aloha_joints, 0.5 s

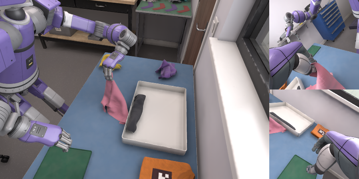R joints 10 62 31 124 74 -77 12, 408 -356 202, -3 14 -99, 99 17 0, 46, tips 15 16 125, 21 77 126, 4 77 125, -12 78 122. L joints 85 34 -54 91 109 -85 -64, 452 40 191, -9 -20 -98, 39 89 -22, 0, tips 12 -46 124, 22 -51 126, 1 -51 125, -12 -47 122. Torso joints 432. Base. Camera 725 -596 762, -15 71 -69, 97 23 3
[1.481, 0.589, -0.941, 1.585, 1.905, -1.483, -1.112, 0.00, 0.012, -0.046, 0.124, 0.022, -0.051, 0.126, 0.001, -0.051, 0.125, -0.012, -0.047, 0.122, 0.172, 1.087, 0.532, 2.161, 1.297, -1.337, 0.213, 0.48, 0.015, 0.016, 0.125, 0.021, 0.077, 0.126, 0.004, 0.077, 0.125, -0.012, 0.078, 0.122, 0.432, 0.000, 0.000, 0.000]

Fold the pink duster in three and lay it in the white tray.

[1.362, 0.781, -0.929, 1.780, 1.795, -1.307, -0.960, 0.01, 0.020, -0.082, 0.102, 0.018, -0.027, 0.113, 0.005, -0.040, 0.119, -0.012, -0.048, 0.122, 0.173, 1.088, 0.534, 2.161, 1.297, -1.338, 0.214, 0.48, 0.015, 0.016, 0.125, 0.021, 0.076, 0.126, 0.004, 0.078, 0.125, -0.013, 0.078, 0.122, 0.432, 0.000, 0.000, 0.000]
